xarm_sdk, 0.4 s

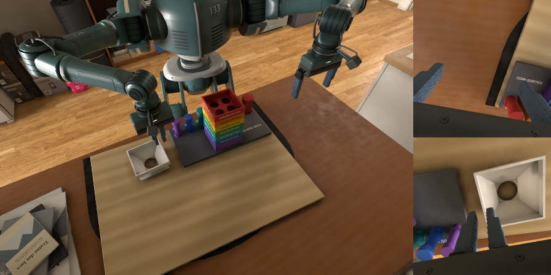R 425 -195 120, 0 0 -100, 26 -96 -1, 14. L 404 299 195, 1 0 -100, 20 -98 0, 109. Base. Camera 913 -119 683, -63 9 -77, 21 98 -5
right.set_servo_cartesian([425.1, -194.8, 120.1, -179.7, 0.1, 15.3])
right.set_gripper_position(109)
left.set_servo_cartesian([404.0, 299.2, 195.4, -179.8, -0.4, 11.3])
left.set_gripper_position(846)
base.move(0.0, 0.0, 0.0)

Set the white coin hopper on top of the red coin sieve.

right.set_servo_cartesian([424.7, -195.1, 84.4, -179.8, 0.0, 15.2])
left.set_servo_cartesian([404.2, 299.2, 195.8, -179.8, -0.3, 11.3])
base.move(-0.1, 0.0, 0.0)
